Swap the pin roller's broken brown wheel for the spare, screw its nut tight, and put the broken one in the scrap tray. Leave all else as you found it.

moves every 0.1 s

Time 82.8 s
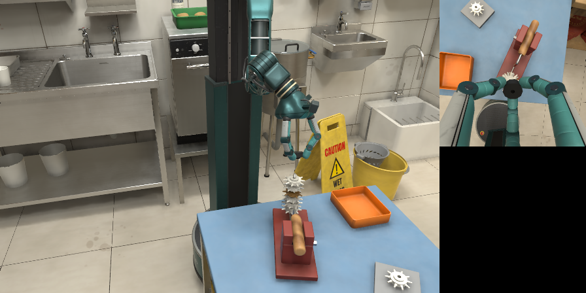C530 R551625457505590457402513517025t500479652i518510652m482510652e533604545

R499494502491505497500i486495494m513497494
R499497502494503498500i486495494m513497495
R498499502i486495494m513497495
Ri486495494m513497495
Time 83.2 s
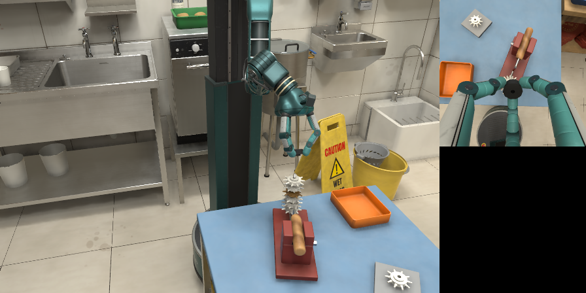C530 R551623457505587451403517519025t500479652i518510652m482510652e533607550

Ri486495494m513497495
Ri486495494m513497495
Ri486495494m513497495 B502500500
Ri486495494m514497495 B510500500
Ri485495494m514497495 B522500500
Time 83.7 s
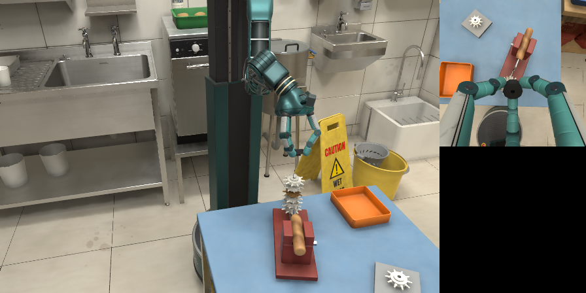C530 R551623456505587451403517519025t500479652i518510652m482510652e533607548

Ri485495494m514497495 B536500500
R501504495i485495493m514497494 B547500499
Ri485495493m514497494 B555500499
Ri485495493m514497494 B560500499
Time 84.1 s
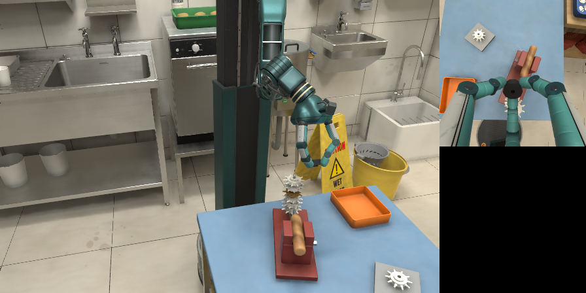C530 R559622442505587450403516519025t500479652i518510652m482510652e540606529

Ri485495493m514497494 B561500500
Ri485495493m514497494 B557500500
Ri485495493m514497494 B551500500
Ri485495493m514497494 B541500499
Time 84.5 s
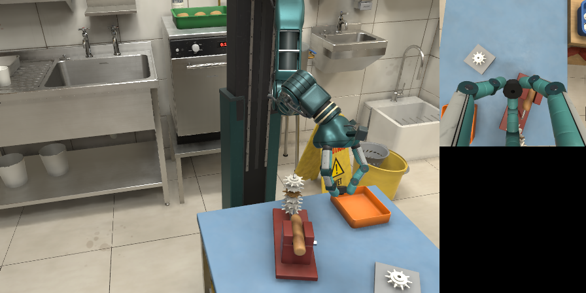C530 R567624417505587451403516519025t500479652i518510652m482510652e550606505

R505497504499500500500i485495493m514498494 B529500499
Rt500510496i485495493m514498494 B515500500
Ri485495493m514498494
Ri485495493m514498494
